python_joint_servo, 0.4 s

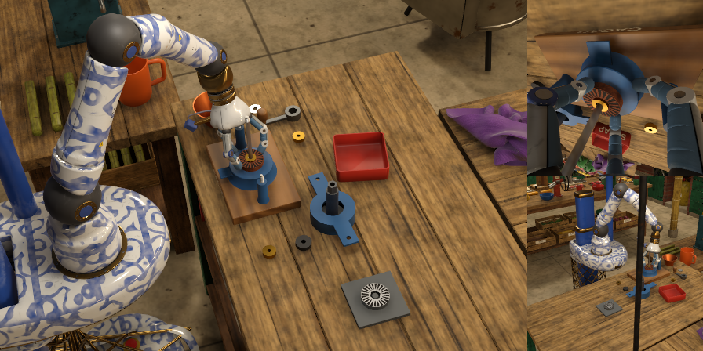R joints -22 23 13 116 -33 48 0, 439 150 868, 16 -28 -95, 56 82 -15, 59, tips 0 -39 146, 31 16 146, -33 20 146. Torso joints 464. Base. Camera 179 -1192 2295, 15 66 -74, 96 -27 -5
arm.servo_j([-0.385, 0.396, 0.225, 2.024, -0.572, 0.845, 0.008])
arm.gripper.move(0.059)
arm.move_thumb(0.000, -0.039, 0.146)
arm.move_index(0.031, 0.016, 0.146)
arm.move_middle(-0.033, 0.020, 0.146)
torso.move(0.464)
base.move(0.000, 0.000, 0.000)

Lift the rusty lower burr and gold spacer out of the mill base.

arm.servo_j([-0.370, 0.359, 0.238, 2.072, -0.611, 0.802, -0.078])
arm.gripper.move(0.043)
arm.move_thumb(0.000, -0.025, 0.142)
arm.move_index(0.018, 0.012, 0.142)
arm.move_middle(-0.020, 0.000, 0.139)
